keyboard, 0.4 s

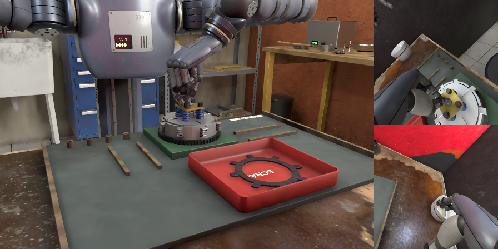R -342 -30 507, 0 100 0, 1 0 -100, 96, tips 15 -12 123, 21 106 124, 4 106 125, -13 107 122, -28 104 102. L -1 160 650, 0 100 0, 95 0 30, 0, tips 22 -42 123, 17 -54 125, 7 -45 63, -10 -43 55, -22 -42 51. Camera 268, 1 31 95, 100 -2 0

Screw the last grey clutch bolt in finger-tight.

L> w1 e46 thumb 3 0 1
